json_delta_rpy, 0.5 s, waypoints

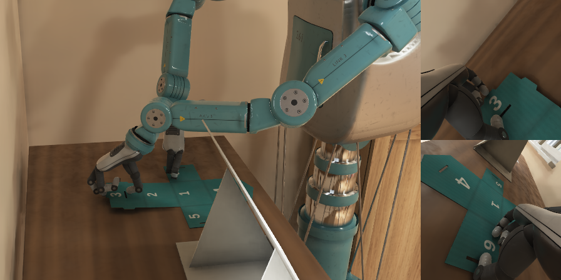R 466 -2 -3, 0 1 -100, 32 95 1, 21, tips 16 21 106, 17 72 107, 6 44 75. L 630 98 12, -8 2 -100, -97 24 8, 27, tips 16 -18 106, 16 -77 108, 6 -44 74. Base. Camera 830 1206 633, -32 -86 -39, -94 33 5

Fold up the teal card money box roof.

{"right": {"position": {"x": -1.1, "y": -2.3, "z": -6.3}, "rotation": {"roll": -0.4, "pitch": 0.1, "yaw": 0.0}, "thumb": {"thumb_x": 0.1, "thumb_y": 0.2, "thumb_z": 0.4}, "index": {"index_x": -1.0, "index_y": 0.1, "index_z": 2.5}, "middle": {"middle_x": 0.0, "middle_y": 0.0, "middle_z": 0.1}}, "left": {"position": {"x": -23.1, "y": 1.4, "z": 58.8}, "rotation": {"roll": -1.0, "pitch": -4.2, "yaw": -0.2}, "grip": 0.26, "thumb": {"thumb_x": 0.0, "thumb_y": 0.0, "thumb_z": -0.1}, "index": {"index_x": -0.1, "index_y": 3.5, "index_z": -1.0}, "middle": {"middle_x": 0.1, "middle_y": -0.3, "middle_z": -0.4}}, "base": {"forward": 0.0, "left": 0.1, "turn_left": 0.0}}
